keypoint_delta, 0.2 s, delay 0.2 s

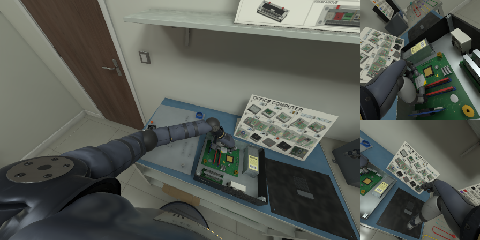R 513 354 107, 0 100 0, 37 0 93, 96, tips 15 -12 123, 21 106 124, 4 106 125, -13 107 122, -28 104 102. L 253 647 319, 0 100 0, -98 0 20, 20, tips 17 -22 107, 17 -70 108, 6 -45 65, -10 -41 58, -22 -41 52. Base. Camera 728, 0 76 65, 100 0 0

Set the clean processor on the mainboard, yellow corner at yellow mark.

R500500500500500500500500500 L547544477516501501485500499t500498499i501505498m500500500r500500500l500500500 B500500500
